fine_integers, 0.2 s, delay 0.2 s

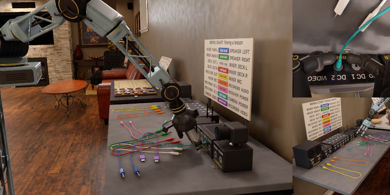R 795 -423 35, 43 4 -90, 11 99 10, 20, tips 0 -22 158, 30 115 165, 0 21 160, -30 115 165. Camera 283 -1398 469, 29 94 -20, 95 -30 -3
79525,-42273,3476,1810,26935,962,1971,0,-2248,15762,3034,11498,16518,0,2053,15978,-3034,11497,16519

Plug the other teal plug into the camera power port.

78898,-40956,6729,1477,26972,1035,2232,0,-2370,15771,3034,12166,15948,0,2153,15978,-3034,12166,15948
